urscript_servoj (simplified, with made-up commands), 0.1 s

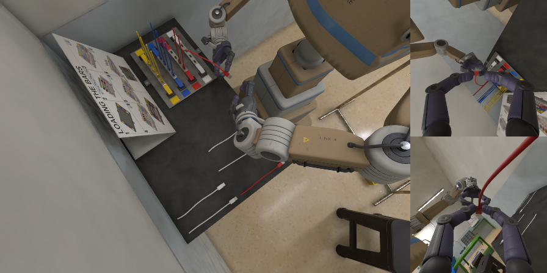R joints 13 8 -17 68 -57 40 141, 399 -13 191, 34 85 40, 64 11 -76, 7, tips 0 -11 145, 0 12 146. L joints 92 30 -107 77 -42 53 16, 398 83 215, -33 -75 -57, 59 31 -75, 19, tips 0 18 130, 0 -17 131. Torso joints 533. Base. Camera 629 321 860, -11 -22 -97, -91 42 0
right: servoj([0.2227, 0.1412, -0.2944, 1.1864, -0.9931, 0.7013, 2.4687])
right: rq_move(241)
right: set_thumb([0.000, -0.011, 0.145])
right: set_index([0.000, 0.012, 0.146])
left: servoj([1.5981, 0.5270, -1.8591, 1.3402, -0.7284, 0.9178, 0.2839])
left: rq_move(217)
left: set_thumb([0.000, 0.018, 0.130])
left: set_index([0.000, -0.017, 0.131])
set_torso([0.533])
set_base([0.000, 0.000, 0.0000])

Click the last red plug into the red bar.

right: servoj([0.0778, 0.2088, -0.1873, 1.4713, -0.8905, 0.4609, 2.5403])
right: rq_move(255)
right: set_thumb([0.000, 0.013, 0.132])
right: set_index([0.000, -0.023, 0.124])
left: servoj([1.6083, 0.7034, -1.8320, 1.5891, -0.7558, 0.6765, 0.4198])
set_base([0.000, 0.000, -0.0001])
